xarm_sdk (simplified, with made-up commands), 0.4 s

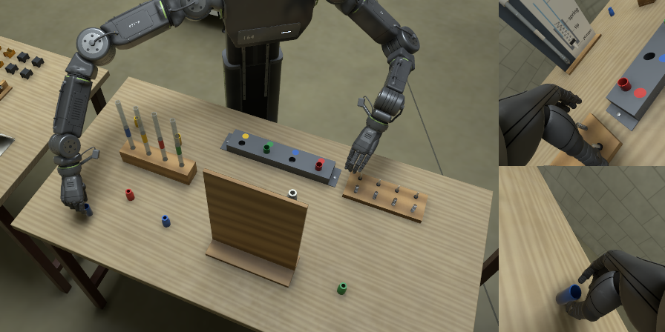R 434 -638 54, 0 0 -100, 100 -8 0, 19, tips 13 17 104, 13 62 105, 5 36 62, -8 33 55, -18 33 50. L 472 203 113, 0 0 -100, -65 76 0, 81, tips 13 10 103, 18 -89 104, 3 -90 105, -11 -90 102, -24 -88 86. Base. Camera 1243 -299 1287, -56 12 -82, 21 98 0
right.set_servo_cartesian([433.8, -638.3, 53.9, 180.0, 0.1, 85.6])
right.set_gripper_position(206)
right.move_thumb(12.7, 16.9, 104.4)
right.move_index(13.1, 61.6, 105.5)
right.move_middle(5.1, 36.5, 62.3)
right.move_ring(-8.5, 33.4, 55.1)
right.move_little(-17.9, 33.3, 49.5)
left.set_servo_cartesian([472.2, 202.7, 112.5, -180.0, 0.0, -139.7])
left.set_gripper_position(850)
left.move_thumb(12.7, 10.3, 103.3)
left.move_index(17.7, -89.0, 104.3)
left.move_middle(3.3, -89.5, 105.3)
left.move_ring(-10.5, -90.1, 102.1)
left.move_little(-23.6, -87.9, 85.7)
base.move(0.0, 0.0, 0.0)

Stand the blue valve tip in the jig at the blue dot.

right.set_servo_cartesian([434.1, -638.4, 41.2, 179.9, 0.1, 85.6])
right.set_gripper_position(111)
right.move_thumb(12.8, 23.0, 104.4)
right.move_index(13.1, 54.1, 105.5)
right.move_middle(5.0, 36.5, 62.2)
right.move_little(-18.1, 33.3, 49.3)
left.set_servo_cartesian([472.4, 202.6, 112.5, -179.9, -0.1, -139.7])
base.move(0.0, 0.1, 0.0)
